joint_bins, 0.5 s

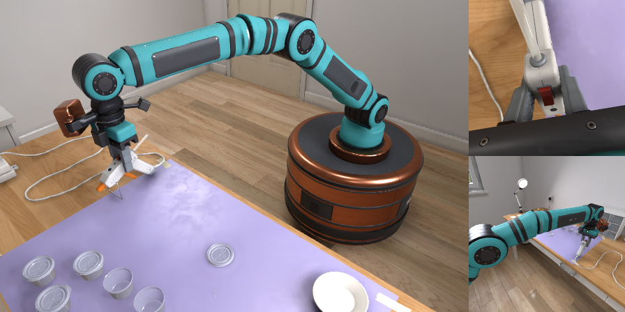R joints 56 45 46 0 89 -15, 626 -835 79, 0 0 -100, 65 76 0, 29. Camera 1299 -570 567, -81 1 -58, 4 100 -4

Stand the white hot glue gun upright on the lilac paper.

128 129 126 128 130 128 36
